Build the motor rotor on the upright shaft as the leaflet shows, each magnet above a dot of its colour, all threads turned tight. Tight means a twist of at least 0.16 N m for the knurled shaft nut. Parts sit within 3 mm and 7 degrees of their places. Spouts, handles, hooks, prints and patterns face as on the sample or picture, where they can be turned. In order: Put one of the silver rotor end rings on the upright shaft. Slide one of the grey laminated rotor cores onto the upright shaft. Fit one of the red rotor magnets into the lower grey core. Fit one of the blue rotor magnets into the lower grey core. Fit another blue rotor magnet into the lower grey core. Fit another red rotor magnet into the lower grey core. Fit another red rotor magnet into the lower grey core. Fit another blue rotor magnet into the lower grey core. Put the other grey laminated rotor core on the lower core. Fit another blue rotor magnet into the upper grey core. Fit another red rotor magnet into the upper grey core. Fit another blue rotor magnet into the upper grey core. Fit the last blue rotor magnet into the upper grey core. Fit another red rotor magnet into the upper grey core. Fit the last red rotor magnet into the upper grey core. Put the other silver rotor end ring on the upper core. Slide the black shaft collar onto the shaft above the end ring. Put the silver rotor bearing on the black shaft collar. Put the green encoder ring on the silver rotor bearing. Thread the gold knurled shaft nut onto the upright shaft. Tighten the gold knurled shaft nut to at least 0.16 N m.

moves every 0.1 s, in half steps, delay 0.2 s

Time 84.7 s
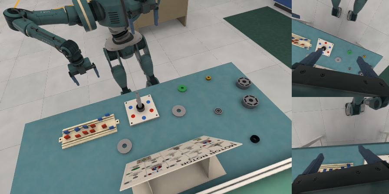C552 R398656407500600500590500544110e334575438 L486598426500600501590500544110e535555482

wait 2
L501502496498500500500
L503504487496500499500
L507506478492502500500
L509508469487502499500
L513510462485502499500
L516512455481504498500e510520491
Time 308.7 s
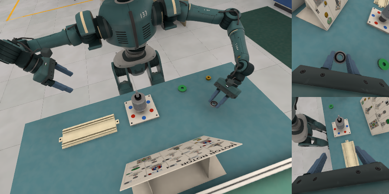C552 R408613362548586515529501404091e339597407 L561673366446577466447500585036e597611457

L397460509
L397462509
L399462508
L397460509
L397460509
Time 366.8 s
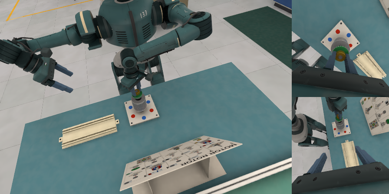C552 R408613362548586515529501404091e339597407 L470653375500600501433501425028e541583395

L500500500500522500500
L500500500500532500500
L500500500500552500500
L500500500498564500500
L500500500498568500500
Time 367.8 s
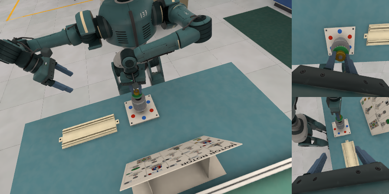C552 R408613362548586515529501404091e339597407 L470654375501600501401501511028e542587395

L500500498498540500500
L500500498498528500500
L500500498498522500500
L500500498499522502500
L500500498499522502500
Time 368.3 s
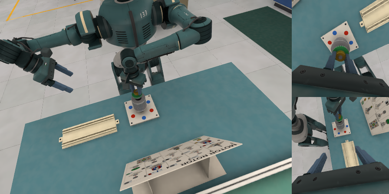C552 R408613362548586515529501404091e339597407 L470654375501600501412500548028e542588395

L500500498498532500500
L500500498500550502500
L500500498500554502500
L500500498498540500500
L500500498499528502500
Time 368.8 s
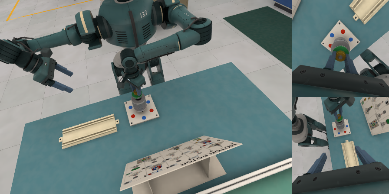C552 R408613362548586515529501404091e339597407 L470654375501600501435500576028e542589395

L500500498500522502500
L500500498500522500500
L498500499498522500500
L498500499500532502500
L500500500500550502500
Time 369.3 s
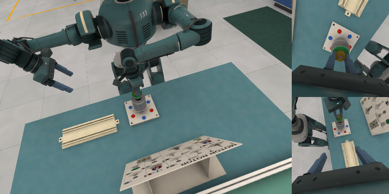C552 R408613362548586515529501404091e339597407 L471654375501600501457500590028e542589395

L500500500499564502500
L498500500500570500500
L498500500500568500500
L498500500500568502500
L498500500500570502500
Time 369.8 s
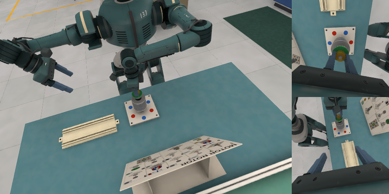C552 R408613362548586515529501404091e339597407 L471654375501600501509499600028e542591395

L498500500500568500500
L498500500500558500500
L498500500500540502500
L500500500500526502500
L500500500500524500500
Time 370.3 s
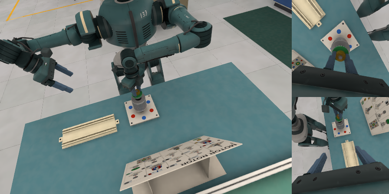C552 R408613362548586515529501404091e339597407 L470654375501600501560499580028e542592395

L498500500500522500500
L498500500500522502500
L498500500500532502500
L500500500500552500500
L500500500500564500500
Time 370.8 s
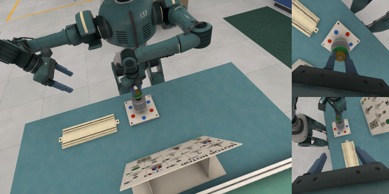C552 R408613362548586515529501404091e339597407 L470654375501600501578499563028e542592395

L500500500500568502500
L500500500500558500500
L500500500500540500500
L500500500500526502500
L500500500500522500500
